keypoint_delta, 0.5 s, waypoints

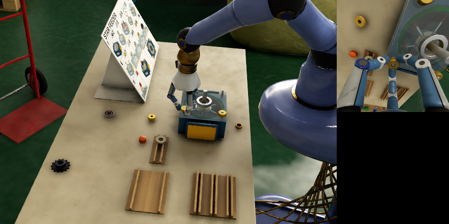R 89 881 1162, 0 100 -1, 97 -1 -26, 20, tips 0 -16 145, 15 8 145, -18 9 145. Base. Camera 980, 3 61 79, 100 -4 0

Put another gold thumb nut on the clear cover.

R502501496495500490507500510t500499500i501501500m498501500 B500500500
